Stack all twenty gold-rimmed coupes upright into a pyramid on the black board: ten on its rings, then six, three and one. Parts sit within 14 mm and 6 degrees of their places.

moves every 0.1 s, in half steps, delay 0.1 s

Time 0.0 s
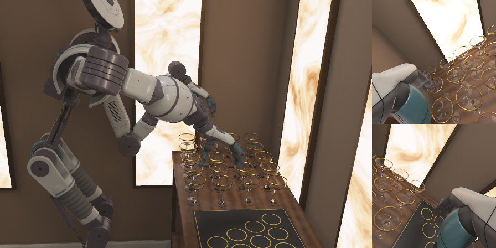C522 R542688611500600500599500511119t521486652i530630654m506630655e448579532 L524690750500600499401500489119t521513652i530370654m506370654e437728736

hold
B500498501
B498494504
B496488509
B495482514
B494476517
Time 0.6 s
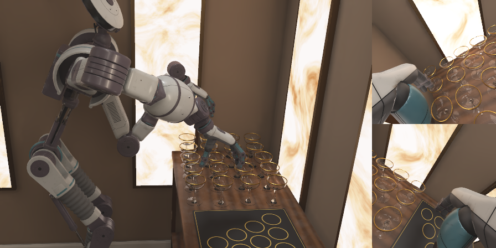C522 R543688611500600499599500512119t521486652i530630654m506630655e449579530 L523690749500600499401500487119t521513652i530370654m506370654e436728734

B493472520
B491468523
B491466526
B490464527
B490463527
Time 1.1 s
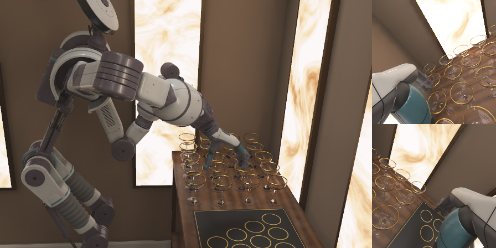C522 R547688607500600500598500521119t521486652i530630654m506630655e459579520 L515690743500600499402500479119t521513652i530370654m506370654e431728722

B491463527
B491465526
B492468523
B492472521
B494476518
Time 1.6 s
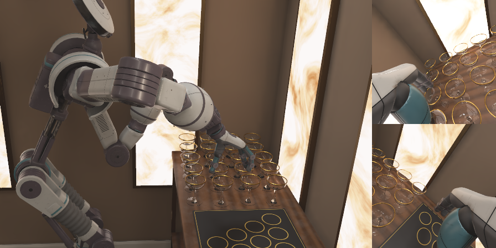C522 R551688603500600500596500530119t521486652i530630654m506630655e473579509 L508690736500600499405500470119t521513652i530370654m506370654e425728707

B495482514
B496487509
B498493505
hold
hold
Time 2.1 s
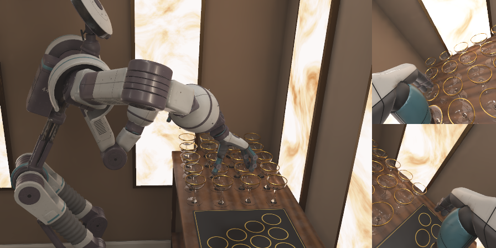C522 R554688602500600500594500533119t521486652i530630654m506630655e480579504 L504690733500600499406500466119t521513652i530370654m506370654e423728699

hold
hold
hold
hold
hold
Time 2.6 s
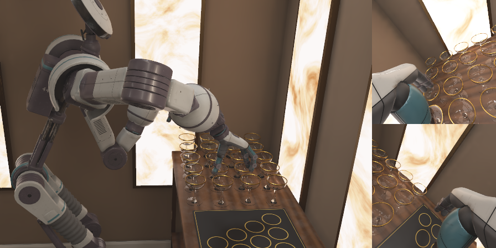C522 R553688602500600500594500533119t521486652i530630654m506630655e480579504 L504690733500600499406500467119t521513652i530370654m506370654e423728700

hold
E501498
E507485
E515467
E521455
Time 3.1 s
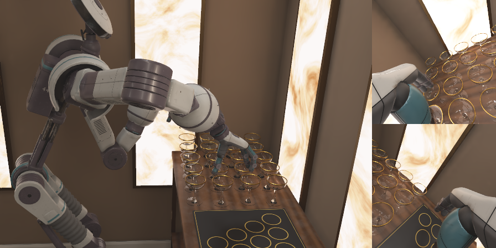C522 R553688602500600500594500533119t521486652i530630654m506630655e480579504 L504690733500600499406500467119t521513652i530370654m506370654e423728700

E518460
hold
hold
hold
hold
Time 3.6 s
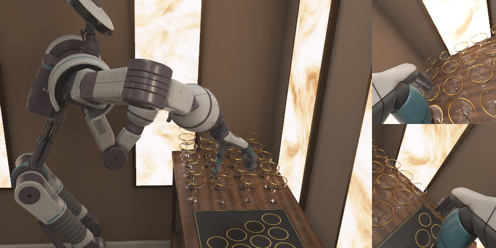C522 R553688602500600500594500533119t521486652i530630654m506630655e480579504 L504690733500600499406500467119t521513652i530370654m506370654e423728700

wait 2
R487502490500494500500t500501500i500499500m500499500 L489512509498498498500e473510519
R473504478500488500500t500502501e463502477 L478526517499496496500e443518537
R456504468500482500500t500508502i500495501m500496500e452480479 L463538523497494496500e410524553
R447504463500480500500t500501500i500500501m500499500e449456487 L454544528497492494500e387522559
R441510456500480500500t500499500e446446493 L443554533495490491500e358520564
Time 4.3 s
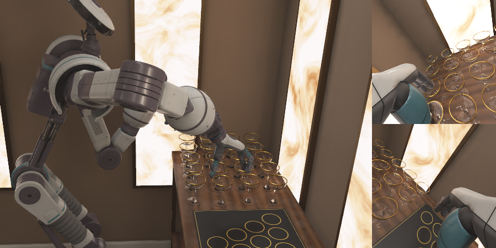C522 R549689598500600500591500541118t521489653i530627654m506629654e474578500 L501695736502600498407501464119t521513652i530370654m506370654e413731706

R432520449500478500500 L431564531493490489500e328514566
R432528451500482502500 L422568522489492490500e308498565
R438540463 L419570501485496494500e316486536
R457548488500504502500 L426570480480500499500e353484494
R477558523498512502500 L439574458475504509500e385482499
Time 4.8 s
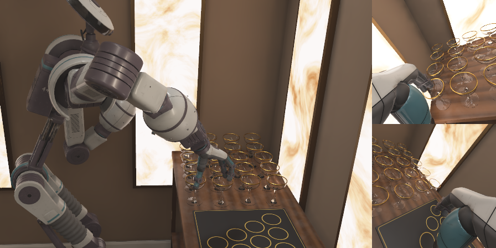C522 R532694586501600501584499554119t521488652i530628654m506628655e460570497 L482711742510599490410505457119t521514652i530370654m506370654e369732722

R491554549498514502500 L452572449474506517500e421482505
R499546564498510500500 L461568456477506521500
R501536571500506500500 L465560463481504522500
R499528570 L460556466485502524500
R497524570500498498500e505686505 L458554470487500524500
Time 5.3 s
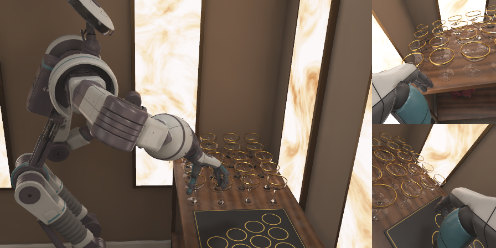C522 R529708599500600500588500547119t521488652i530628654m506628655e465604490 L469729730496595470409484461119t521514652i530370654m506370654e349729719

R494522576500494498500e511674522 L457554476488500527500
R492520588500488498500 L456556482490498529500
R489522595500482500500 L457552490494498527500
R485520599500476500500 L464540495497498520500
R481514594500474500500 L476524499498498514500
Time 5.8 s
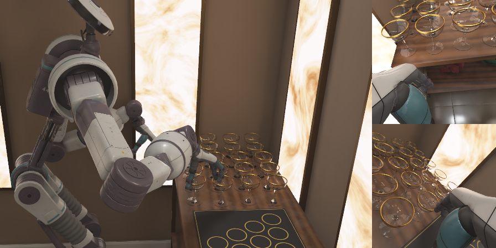C522 R527714621500600500584500554119t521488652i530628654m506628655e468650496 L456743723474588461416459463119t521514652i530370654m506370654e345728717

R478510586500474498500 L488510498
R480508572500476498500
R485506552500480500500
R490504533500486500500
hold
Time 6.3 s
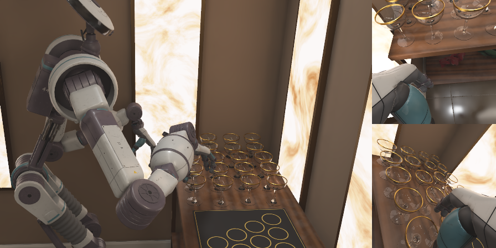C522 R522717642500600500570500571119t521488652i530628654m506628655e476672511 L452746723469586460419454463119t521514652i530370654m506370654e343727717

R497500504
hold
R500500500
R500508500t500504501i500495501m500498500
R500530502t500507501i500492501m500494500
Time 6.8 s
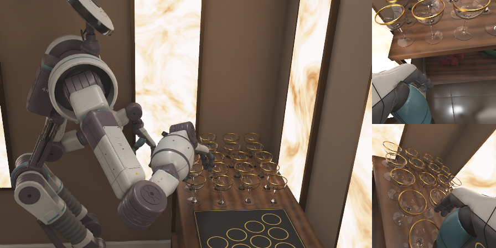C522 R521717644500600500568500573119t521488652i530628654m506628655e476674513 L452746723469586460419454463119t521514652i530370654m506370654e343727717

R497548504t500510500i500490500m500491500
R498548502t500510500i500490500m500490500
R498538500i500490500m500490500
R498520502i500490500m500489500
Rt500502498i500489500m500489500
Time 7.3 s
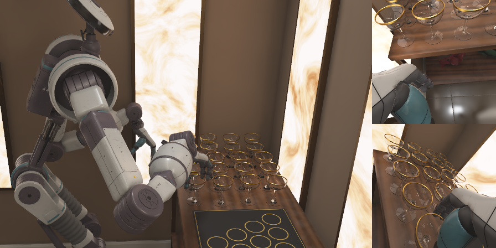C522 R520727644500600500568500573090t522502654i530611655m506614654e473677513 L452746723469586460419454463119t521514652i530370654m506370654e343727717

Rt500505500i500496500m500489500
Rt500508500i500496500m500495500
Rt500510500i500501500m500496500
Rt500501500i500498500m500499500
R502496500t500504501i500494500m500497500
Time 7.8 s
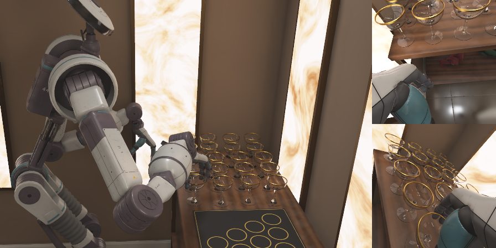C522 R520728644500600500568500573075t522508653i530605655m506604655e473678514 L452746723469586460419454463119t521514652i530370654m506370654e343727717

R502482500t500508500i500490499m500496499
R500460500t500510500i500492499
R498434500t500512499i500492499m500495499
R498414500t500512500e529466498
R500400498500502500500e534462499
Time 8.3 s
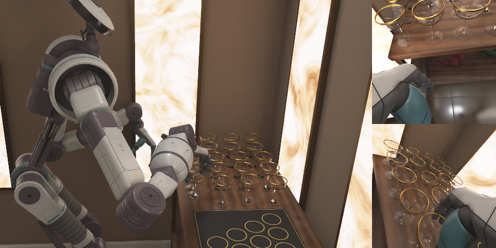C522 R520718644500600500568500573074t521508653i530603654m506602654e475675513 L453746723469586460419454463119t521514652i530370654m506370654e343727717

R505396493
R512404483500502502500
R526414469500502502500
R543438449500504502500
R557458433500504500500
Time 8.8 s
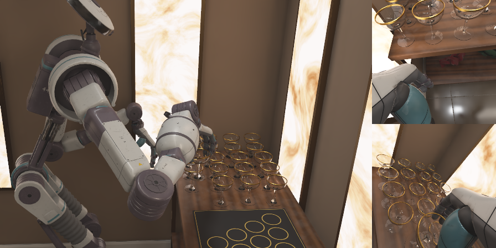C522 R524693639500600500570500572074t521508653i530603654m506602654e482664511 L453746723469586460419454463119t521514652i530370654m506370654e343727717

R565480422500504500500
R570496417500504500500
R572508417500504500500
R571514419500504500500
R569516419500504500500
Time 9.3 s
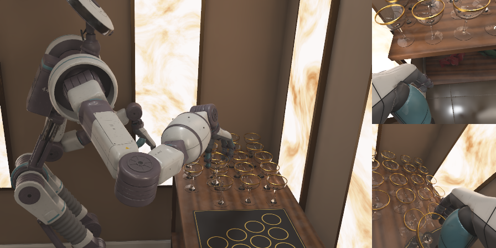C522 R542690618500600500573500569074t521508653i530603654m506602654e474643498 L452746723469586460419454463119t521514652i530370654m506370654e343727717

R569516419500506500500t502511500
R569514419500506500500
R569516419500506500500
R569516419
R569518419500504498500
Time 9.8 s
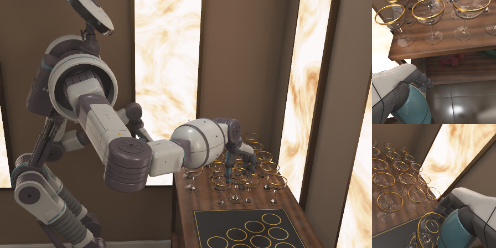C522 R561694596499600501576500565074t522508653i530603654m506602654e469629492 L452746723469586460419454463119t521514652i530370654m506370654e343727717

R569516419498506498500
R569518419498506500500
R569520421500504500500
R569520421500504500500
R569522419498504500500t499511500e509522507
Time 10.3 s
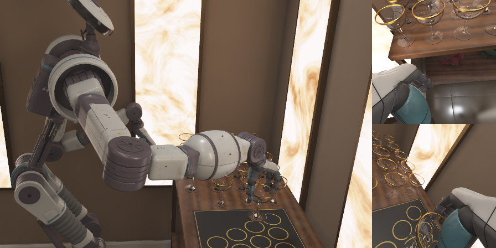C522 R579699574499600501578500562074t523508653i530603654m506602654e468628492 L452746723469586460419454463119t521514652i530370654m506370654e343727717

R569522419498504498500e515530512
R567524420498504498500e514538514
R565530422500504500500
R567536424500504500500
R562540430
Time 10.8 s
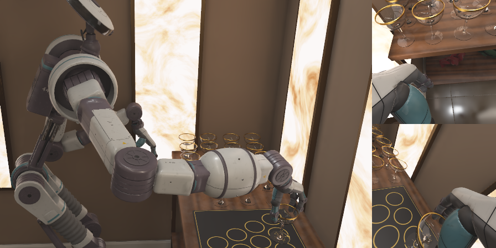C522 R597706553499600501580500560074t521508653i530603654m506602654e472638495 L452746723469586460419454463119t521514652i530370654m506370654e343727717

R550544442
R536540456498502498500
R521534477
R510524489
R502514498
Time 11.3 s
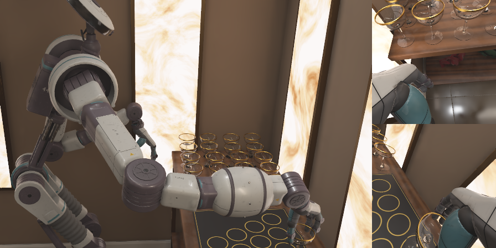C522 R607717541500600501581500559074t521508653i530603654m506602654e478650502 L453746723469586460419454463119t521514652i530370654m506370654e343727717

hold
hold
hold
R498514498
R497530496
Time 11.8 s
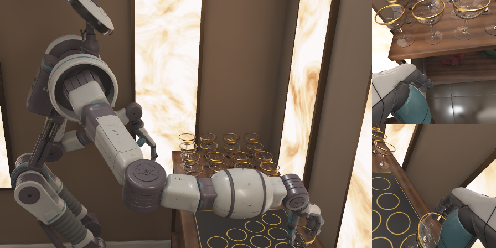C522 R607718541500600500581500559074t521508653i530603654m506602654e478651503 L452746723469586460419454463119t521514652i530370654m506370654e343727717

R497536496
R499530496
R500522498498500500500
R500514500t501511500i499491500
hold
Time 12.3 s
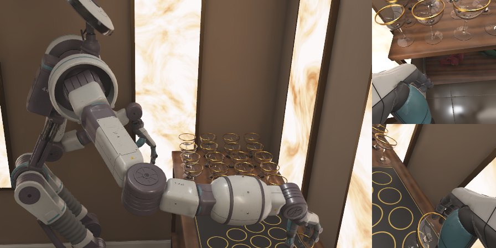C522 R607725540500600500581500559073t521508653i530602654m506601654e478654504 L452746723469586460419454463119t521514652i530370654m506370654e343727717

hold
R500508498
hold
Rt501508500i500494500m500498500
Rt500502500i500498500m500499500
R500504500t500499500i500501500m500501500
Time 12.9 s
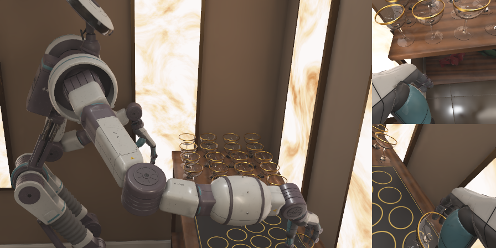C522 R607726540501600500581500559072t522509653i530602655m506601654e478655504 L452746723469586460419454463119t521514652i530370654m506370654e343727717

Rt500499500
Rt500499500i500501500m500502500
Rt500499500i500501500
Rt500497500i500503500m500503500
Rt500493500i500509500m500509500
Rt500491500i500511500m500512500
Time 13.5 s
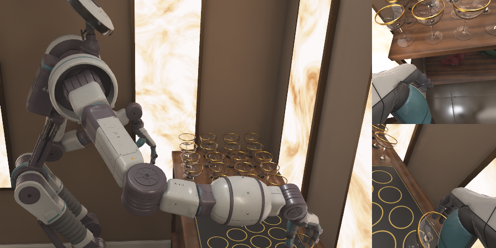C522 R607726540500600500581500559078t522506653i530604655m505604654e478655504 L452746723469586460419454463119t521514652i530370654m506370654e343727717

R500498500t500490500i500512500m500513500
Rt500490500i500511500m500511500
R498496500t500491499m500511500
R498492500t500493498i500505500m500509500
R500478500t500496499
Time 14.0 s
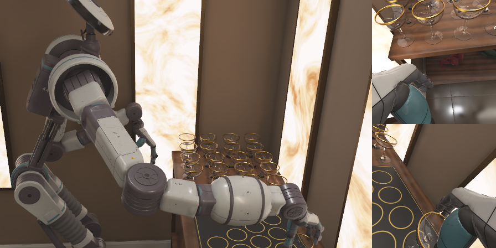C522 R607726540500600500581500559112t522490653i530622655m505622654e478655504 L452746723469586460419454463119t521514652i530370654m506370654e343727717

R500460502t500499500i500503500
R492442513i500503499
R484434530e494460481
R470438555500496500500e489456478
R458448575500494500500i500504499
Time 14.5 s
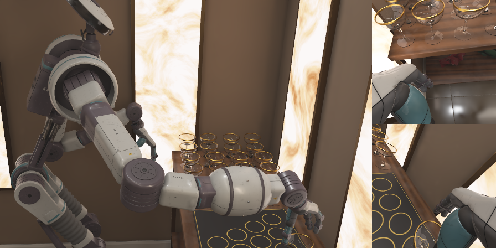C522 R605714543500600499581500558118t521487652i530624655m505628654e477648501 L453746723469586460419454463119t521514652i530370654m506370654e343727717

R450462590502492502500
R449472596502492502500
R447484598502492500500
R447488598502490500500
R446492600502490500500
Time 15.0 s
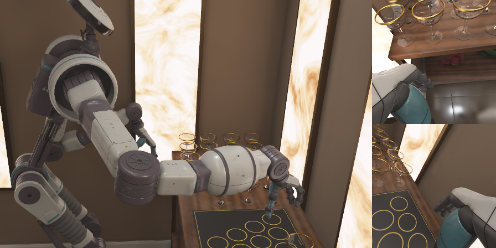C522 R593705566500600499577500564119t521487652i530628654m505628654e474641497 L452746723469586460419454463119t521514652i530370654m506370654e343727717

R446496600500490500500
R446498600500488500500
R446500600502488500500e512522514
R446504600502488502500
R447504598502490502500
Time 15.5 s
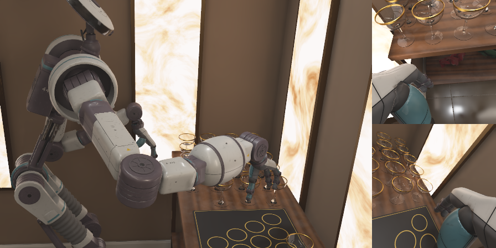C522 R578704593501600500570500571119t521487652i530628654m505628654e476645499 L452746723469586460419454463119t521514652i530370654m506370654e343727717

R444506599500490500500
R447506598500490500500
R447510598502490500500
R447514598502490500500
R447520596500492500500
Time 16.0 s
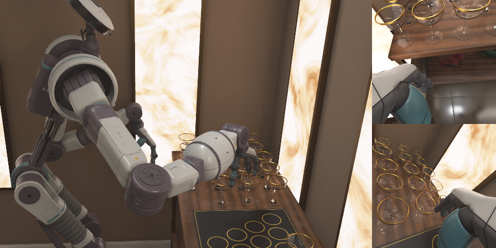C522 R564706619500600500564500577119t521487652i530628654m505628654e481657507 L452746723469586460419454463119t521514652i530370654m506370654e343727717

R449526592500494500500
R459534579500496500500
R467538562500496500500
R479536538
R490530517
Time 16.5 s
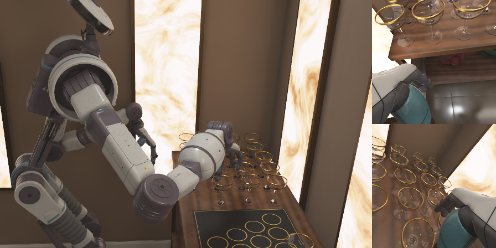C522 R552714641500600499559500581119t521487652i530628654m505628654e486672519 L452746723469586460419454463119t521514652i530370654m506370654e343727717

R497518506502500500500
hold
hold
hold
R498522498t500507501i500497500m500496500
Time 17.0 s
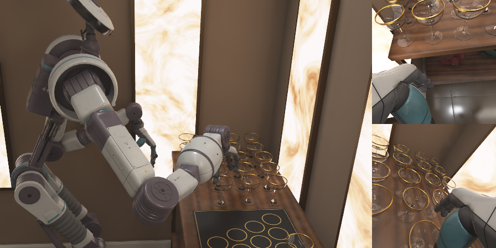C522 R551718644500600500559500581119t521487652i530628654m505628654e485675521 L452746723469586460419454463119t521514652i530370654m506370654e343727717

R496544497t500511501i500493500m500492500
R496550499t500512501i500491500m500490500
R498538500t500511500i500493499m500490500
R500522500t500511500i500493499m500490500
Rt500511500i500491500m500489500
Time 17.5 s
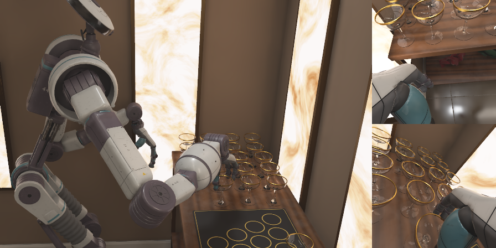C522 R550727643500600500559500581092t522503653i530616655m505615654e483678521 L452746723469586460419454463119t521514652i530370654m506370654e343727717

Rt500501500i500490500m500489500
Rt500497500i500490500m500495500
R500500500i500495500m500495500
Rt500504500i500501500m501500500
R500496500t500512500i500500501m500499500
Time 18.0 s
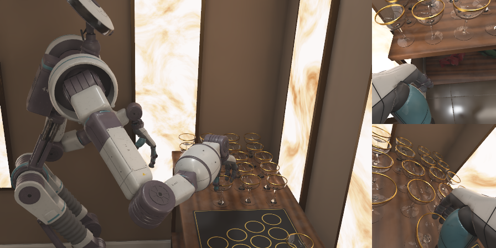C522 R550728643500600500559500581078t522505653i530604655m506603654e483678521 L453746723469586460419454463119t521514652i530370654m506370654e343727717

R500484500t500516500i500496500m500498500
R500468498t500511500i500494500e511482495
R504452488t501511499i500491499m500494499
R508444473t501510500
R517444446500498500500i500492500
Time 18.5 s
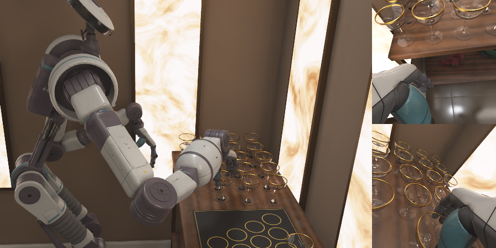C522 R551720642500600500559500581074t522510653i530606655m506604654e484675520 L453746723469586460419454463119t521514652i530370654m506370654e343727717

R527454423t500511500i500493500
R533464408500498502500
R533474402500496502500
R536480400
R536486400500498500500
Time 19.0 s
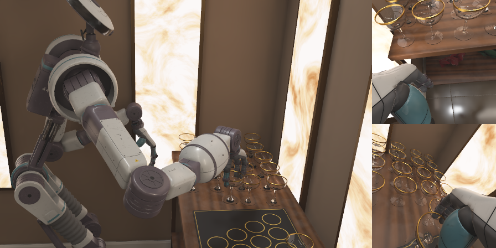C522 R558710620500600500557500582074t522510653i530606655m506604654e480658507 L453746723469586460419454463119t521514652i530370654m506370654e343727717

R534490400500496500500
R534492400
R536494400500498502500
R536496400498496502500
R536498400
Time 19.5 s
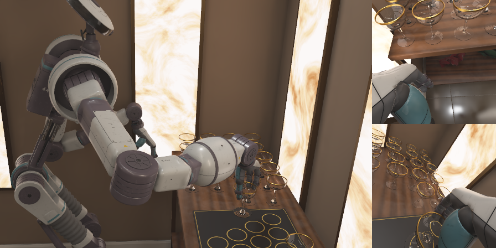C522 R568707593500600500555500584074t522510653i530606655m506604654e472641496 L452746723469586460419454463119t521514652i530370654m506370654e343727717

R536500400500498500500
R536502398500498500500
R534506400
R533514402498498500500e497482496
R533520408498496500500e502496500
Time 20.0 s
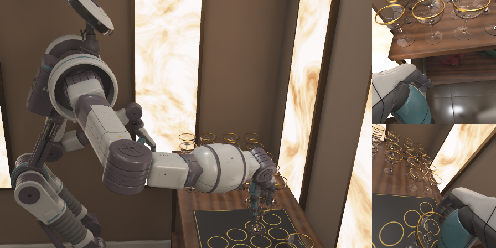C522 R577708566500600500553500585074t522510653i530606655m506604654e468631492 L452746723469586460419454463119t521514652i530370654m506370654e343727717

R527530421
R520536440
R511536465
R506528485
R501514496
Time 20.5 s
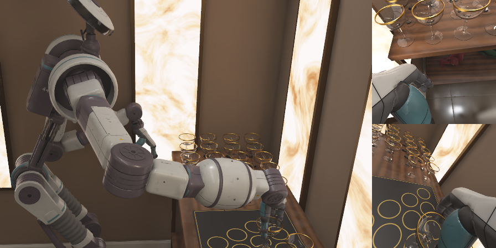C522 R582716550500600500552500586074t522510653i530606655m506604654e469634493 L453746723469586460419454463119t521514652i530370654m506370654e343727717

R500504500500500500500
hold
hold
R506514499
R515530496
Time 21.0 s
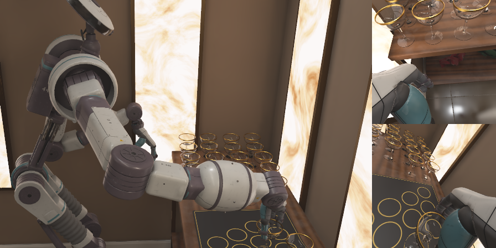C522 R583718549500600500552500586074t522510653i530606655m506604654e469635493 L452746723469586460419454463119t521514652i530370654m506370654e343727717

R515536496
R513528496
R506518499
R500512500
R498506502
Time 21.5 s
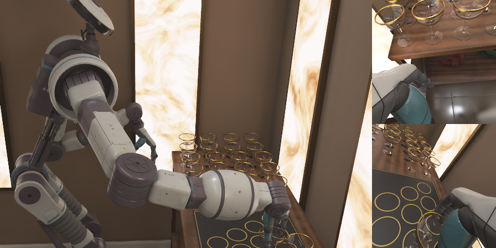C522 R586725549500600500552500586074t522510653i530605654m506604654e471643496 L453746723469586460419454463119t521514652i530370654m506370654e343727717

hold
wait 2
R500504500t501506500i500497500m500498500
Rt500499500i500501500m500500501
Rm500501500
R500502500i500501500
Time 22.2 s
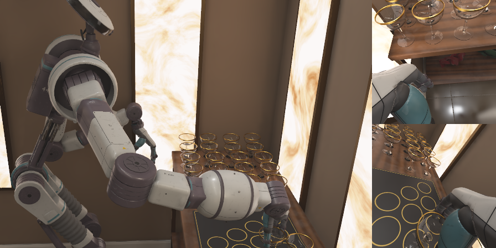C522 R585725549500600500552500586076t522509653i530606654m505604654e471643496 L452746723469586460419454463119t521514652i530370654m506370654e343727717

Rt500499500i500501500m500501499
Ri500502500m500502500
Rt500495500i500505500m500505500
R500498500t500491500i500508500m500510500
R500496500t500489500i500510500m500512500
R500492500t500490500i500510500m500512500
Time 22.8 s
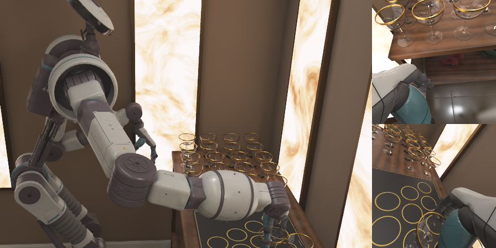C522 R585725549500600500552500586087t521503653i530612655m505610654e471643496 L452746723469586460419454463119t521514652i530370654m506370654e343727717

R500478500t500491499i500509500m500511500
R500462502t500492499m500510500
R498444514
R498434528t500498500i500503500
R499436554
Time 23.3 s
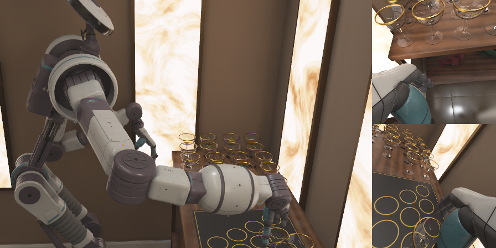C522 R585718550500600500552500586118t521488652i530624655m505628654e470639494 L452746723469586460419454463119t521514652i530370654m506370654e343727717

R498446578500502500500i500502499
R495462596500504500500
R496472602500504500500
R496484606502504500500e529534524
R496488608502504500500e532536529
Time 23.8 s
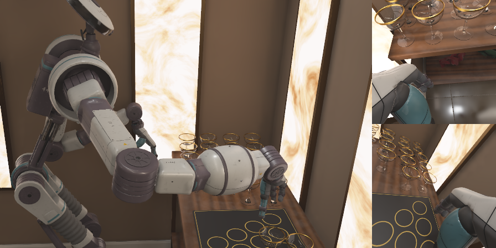C522 R584705570500600499553501585117t521488652i530623656m505628654e474640497 L452746723469586460419454463119t521514652i530370654m506370654e343727717

R494494608500504500500
R494498608500504500500
R495502610500504500500
R496502608500504498500
R496504608502504498500
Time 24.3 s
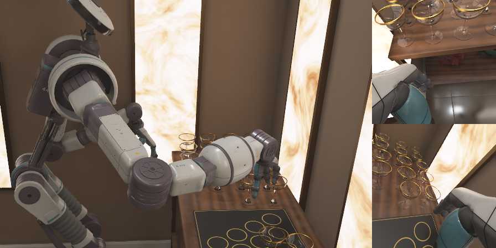C522 R583704599499600499557501582117t521488652i530623656m505628654e483652506 L452746723469586460419454463119t521514652i530370654m506370654e343727717

R496508608502504500500
R496512608500504500500
R494516608500504498500
R494522604500504498500
R495528598
